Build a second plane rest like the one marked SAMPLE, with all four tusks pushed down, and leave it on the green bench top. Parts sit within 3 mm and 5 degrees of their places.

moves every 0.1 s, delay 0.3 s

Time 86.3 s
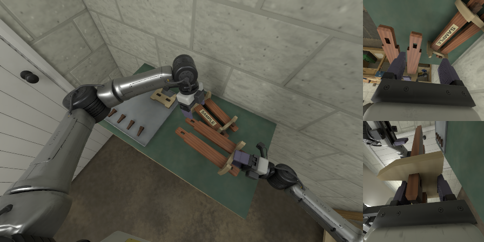C564 R549635277408501540501600499055e631612191 L513621325523596482560501580074e425593310 E515564

L474522546508498511500
L470528540509498511500
L467532535509498511500
L465537529509498511500
L465539524508498511500
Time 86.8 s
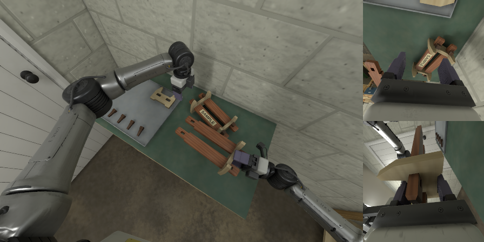C564 R549635277408501540501600499055e631612191 L501629351505600495557501582074e428588312 E515564

L464540521508498511500
L466538519508499510500
L471533516507499508500
L477526512505499506500
L487514507503499504500
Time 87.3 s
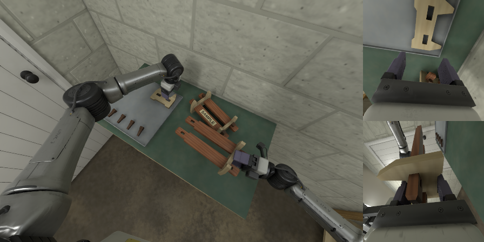C564 R549635277408501540501600499055e631612191 L483648365486599509554500584074e426591311 E515564

L496504503
hold
hold
hold
L497511502
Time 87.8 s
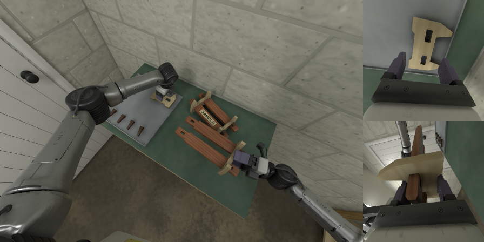C564 R549635277408501540501600499055e631612191 L475657369478596515553499585074e425595310 E515564

L494523504499501500500
L493527504
L495524504
L495521504
L496519503
L497512502
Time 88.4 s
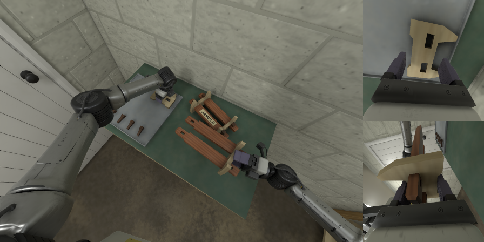C564 R549635277408501540501600499055e631612191 L472665370478597514554500584074e426598309 E515564

hold
hold
hold
L500499500500500500460
L500500500500500500460
L500500500500500500460
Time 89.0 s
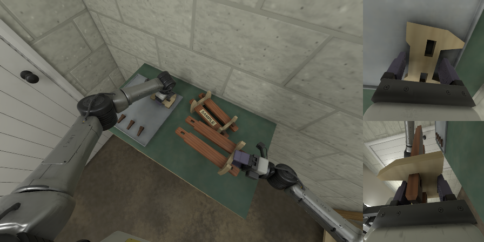C564 R549635277408501540501600499055e631612191 L471672371478597514554500584074e429602307 E515564

hold
L500500500500500500460
L500500501500500500460
L500500501500500500490
L500500500500500500490
L500500500500500500490
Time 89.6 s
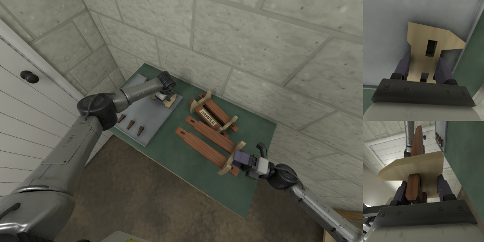C564 R549635277408501540501600499055e631612191 L471672371478597514554500584055e429602308 E515564

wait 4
L501483499500501499500
L502468498501502497500
L503467495502505492500
L505478489502509487500
L507488486502511485500
L507492486502511484500
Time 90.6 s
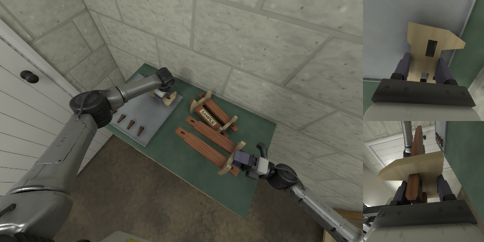C564 R549635277408501540501600499055e631612191 L471664371481597516556497583055e425599308 E515564

L508493487502512484500
L507493487502512484500
L507494486503512484500
L507493486503511484500
L507493485502511484500
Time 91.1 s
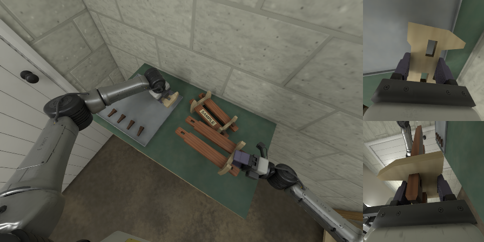C564 R549635277408501540501600499055e631612191 L475658364512597520568477570055e408598305 E515564

L508492486502512484500e480501490
L507492486503512485500e481502489
L506492485503511485500
L507493484502511484500
L507493485502511484500
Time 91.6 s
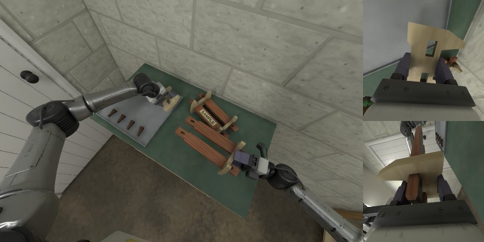C564 R549635277408501540501600499055e631612191 L479654356543588519571454553055e396600299 E515564

L506492486503512484500
L506491485503512484500
L506491485502512484500
L506492485502511485500
L506492485503511485500
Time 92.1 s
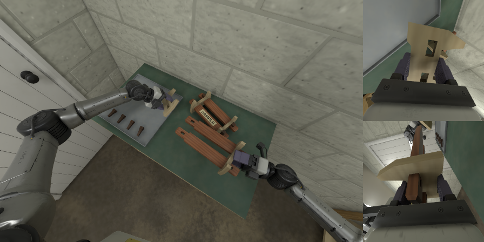C564 R549636277408501540501600499055e631612191 L482650348569571511564432536055e388604293 E515564

L506491484503511484500
L505491484503512484500
L505491484503512484500
L505491484503512484500
L505491484502512484500
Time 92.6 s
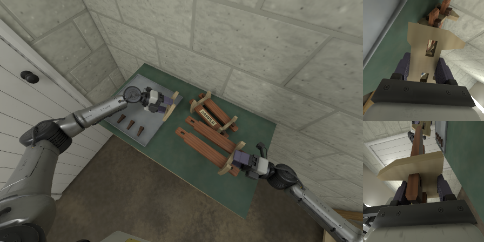C564 R549636277408501540501600499055e631612191 L485646340587549498548415521055e386612286 E515564

L505491484502512485500
L505491484503511485500
L504491483503511484500
L505492482502512484500
L508492481502511485500
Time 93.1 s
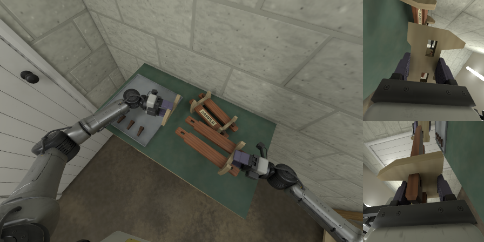C564 R549636277408501540501600499055e631612191 L488641331595524479526404508055e388621281 E515564

L513491479502510486500
L519494477502507491500
L522497479501503496500
L516499487
hold
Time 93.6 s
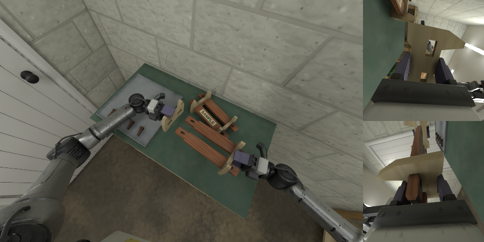C564 R549636277408501540501600499055e631612191 L492637321592499462500400501055e395629278 E515564

hold
hold
L500500500
hold
hold
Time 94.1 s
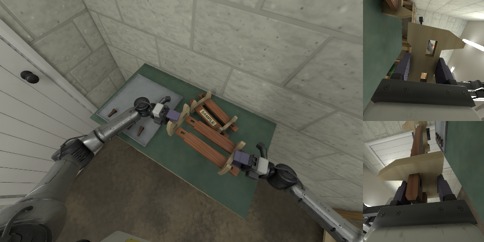C564 R549636277408501540501600499055e631612191 L497636317592498461498400501055e397631277 E515564

L502505497498500499500
L504509495496500498500
L507508493
L509502493
L511499492
L512499490
L514499488
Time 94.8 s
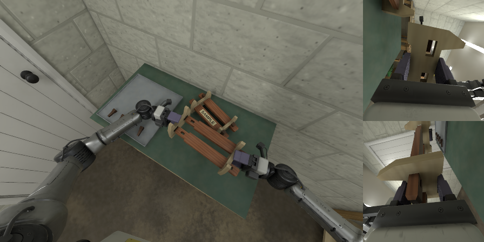C564 R549636277408501540501600499055e631612191 L499639315592495461497400505055e398634276 E515564

L515498488500500499500
L516498488
L514499489500500499500
L511499491499500498500
L507499494498500497500
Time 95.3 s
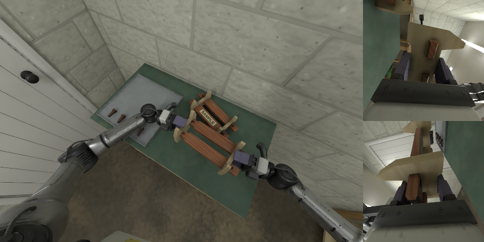C564 R549636277408501540501600499055e631612191 L505638309592495461496400504055e401635275 E515564

L504499497
hold
hold
R499499501500500501533
hold
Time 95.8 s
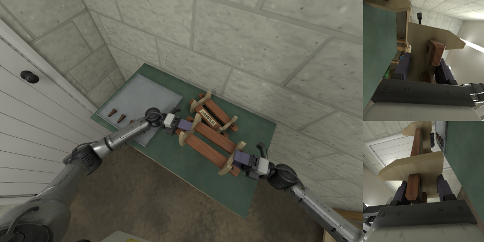C564 R549636277408501540501600499055e631612191 L510638306592491461493400506055e403638273 E515564

hold
R498499501
hold
hold
hold
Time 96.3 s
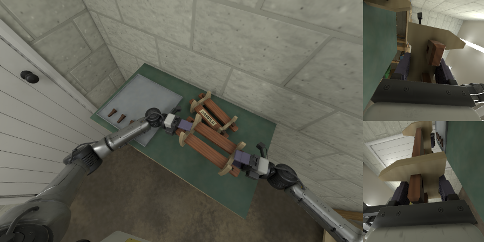C564 R549635277408501540500600499066e631612191 L511638305592492461494400506055e403638273 E515564

hold
R503500499
R515500494
R529499487501500500468
R540495483502499497500
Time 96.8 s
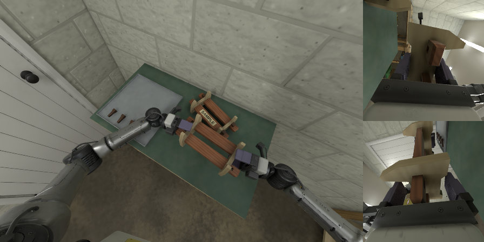C564 R549635277408500540500600499088e631613191 L510638305592493461494400505055e403637274 E515564

R540490483503498494500
R526481489505495490500
R510475494507493487500
R501472499508492485500
R499473501508492484500
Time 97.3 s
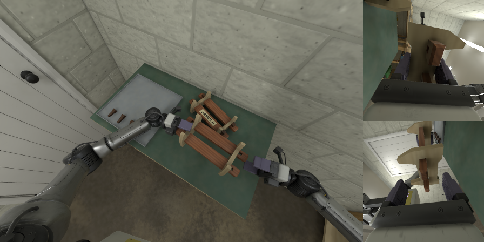C564 R565633270408505538506600502075e636602183 L511638305592493461494400505055e403637274 E515564

R497474502508493484500
R494476504507493484500
R492478506507493485500
R491481507507493486500
R491485507506494488500
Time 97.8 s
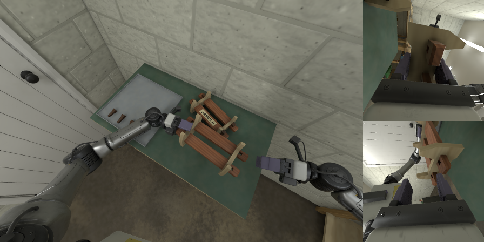C564 R565618270408526528532593518056e640589184 L510638305592493461494400505055e403638274 E515564

R491488507505495490500
R490489509505495490500
R488489511506494488500
R485490512507493486500
R483492513507492485500
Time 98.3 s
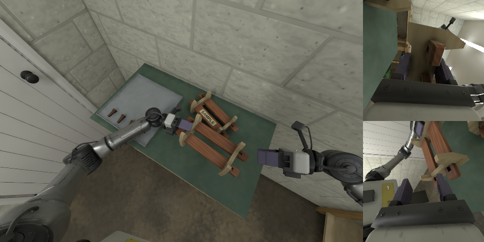C564 R560610273413544521549581532056e640588191 L510638305592493461494400505055e403638274 E515564

R484495514507493486500
R485498514507494487500
R486501512506495488500
R487502511505495489500
R487504512505495489500
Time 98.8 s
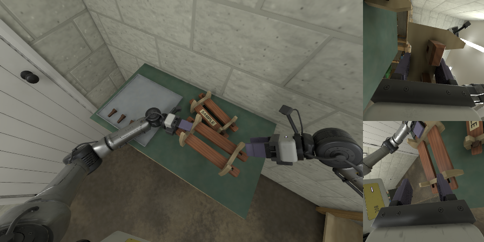C564 R553606280424563518562562548056e638591207 L510638305592493461494400505055e403638274 E515564

R485506514506494488500
R484509515507493486500
R484511515508492484500
R485513514508492484500
R486514514508493484500
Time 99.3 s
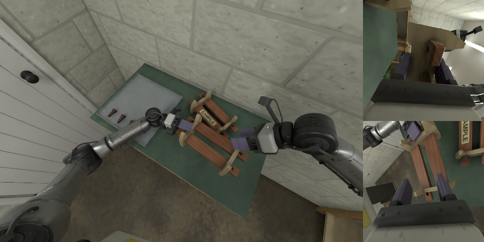C564 R545608287437576518568542561056e633593223 L510638305592493461494400505055e403638274 E515564

R487516513508493485500
R488516512507493485500
R490514510506494487500
R492510508505495490500
R496506504
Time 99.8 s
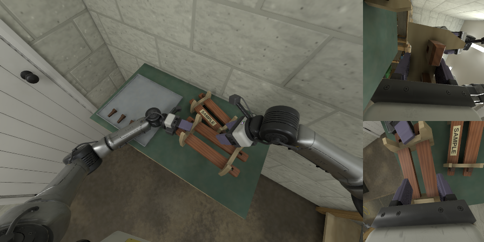C564 R537616294458588523566512574056e625594240 L511638305592493461494400505055e403638274 E515564

Re500497502
hold
hold
hold
R496513503500500499500
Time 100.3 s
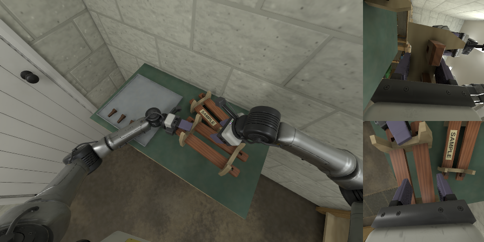C564 R535620297467591525562501578056e620594246 L510638305592493461494400505055e403637274 E515564

R493525505499500498500
R491529505
R492525505499500499500
R494522505
R494518505
R497511503
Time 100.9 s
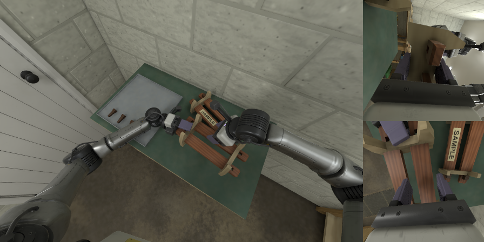C564 R532627298469592524562501578056e617597248 L510638305592493461494400505055e403637274 E515564

hold
hold
R500500500500500500460
R500500500500500500460
R500500500500500500460
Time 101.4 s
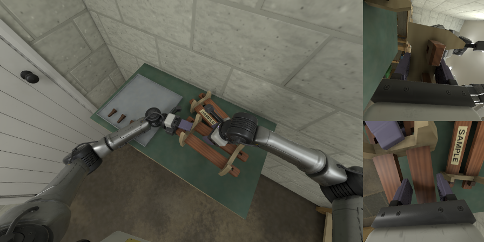C564 R530635300469592524562501578056e614602248 L510638305592493461494400505055e403637274 E515564

hold
R500500500500500500460
R499500500500500500490
R499500500500500500490
R500500500500500500490
hold
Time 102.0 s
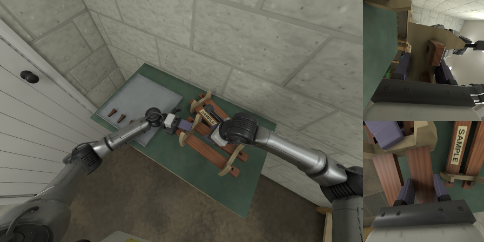C564 R530635300469592524562500578043e615602248 L510638305592493461494400505055e403637274 E515564

hold
hold
hold
L500499500499500499525
hold
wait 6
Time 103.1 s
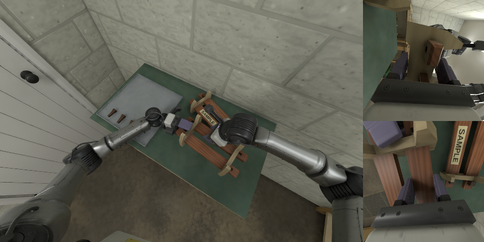C564 R530636300470592524562500578043e614602248 L510638305592492461494400506070e403637274 E515564

L492501504
L478502510
L463504516501500501460
L454505518502500502460
L453505515505501506460
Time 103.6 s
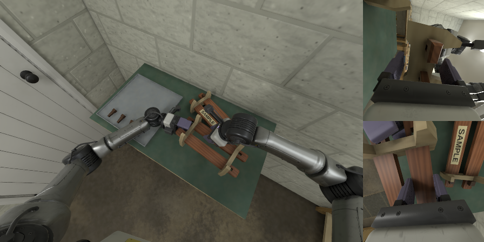C564 R530635300470592524563500578043e614602248 L508638306591491461493400506080e403638273 E515564

L456505509508501511500
R494503501500499500500 L461504505511501514500
R483510503500497501500 L464505502511502515465
R472518504501495501500 L466505502511502516500
R466523505501494501500 L466505502511502516500
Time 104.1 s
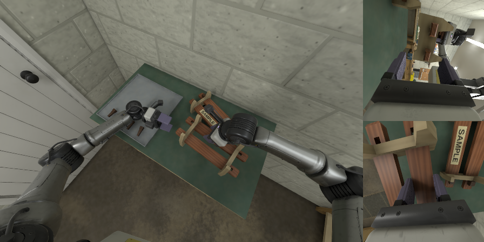C564 R530635300470592524562500578043e614602248 L485641313591505460505400497069e389630273 E515564

R465525506501494501500 L465505503511502515500
R467524505500494501500 L464506504511502515500
R474523504500495501500 L465506506512501515500
R483523502500497501500 L464507507512501516500
R491523501500498501500 L464507508511502516500
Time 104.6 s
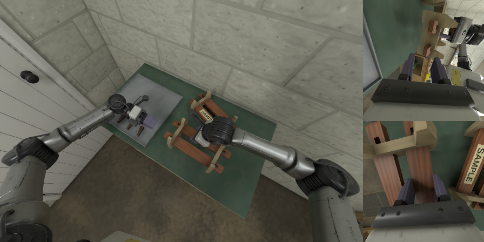C564 R514647303466591523555499584043e604609254 L467643314584538462531408477038e375616273 E515564

R497523500 L463508510511502515500
R499517500 L462509512511502515500
R500508500 L461509514511501516500
L460509516511501516500
L460510517511502515500
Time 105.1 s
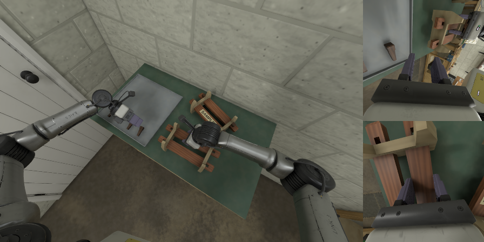C564 R508659304464591522551499586043e597616255 L448647319568567471554427458038e365604270 E515564

L459512518511502515500
L458512520512501516500
L458511521512501516500
L458511522511502516500
L458512522511502515500
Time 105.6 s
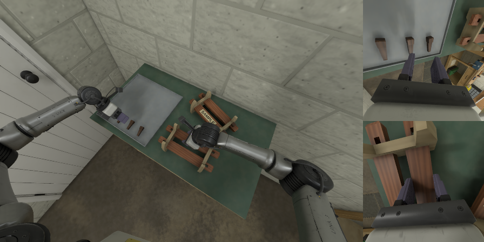C564 R507661304464591522551499586043e596617255 L426653327546588485570454444038e360597268 E515564

L458512522511501515500
L462510519510501514500
L469507516509501512500
L479505511506501508500
L491502505
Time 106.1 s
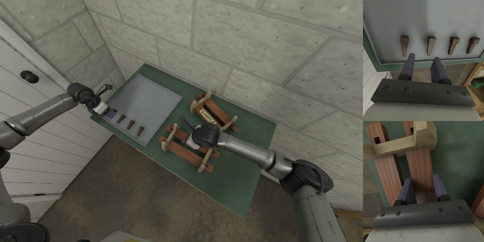C564 R507661304464591522551499586043e596617255 L404659338519598503576487437038e358593267 E515564

L498501501501500501500
hold
L500500500
hold
hold
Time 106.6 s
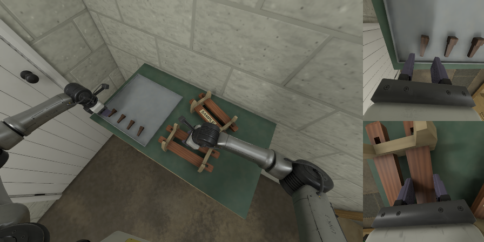C564 R507661304464591522551499586043e596617255 L397661342510599510576499435038e358593267 E515564

hold
hold
R501498500
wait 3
R500502500 L501509502
R500505500 L501518503
R500507499499500500500 L502521503500500501500
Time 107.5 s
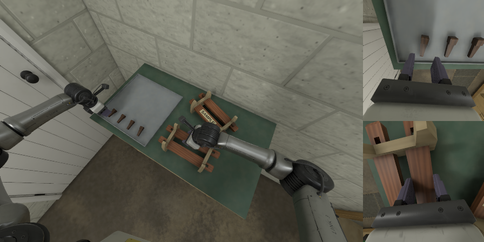C564 R508660304464591522551499586043e596617255 L397661342510599510576499435038e358593267 E515564

R500506500 L502518502
R500503500499500501500e500498501 L502516502
L501515502
L501510502
hold
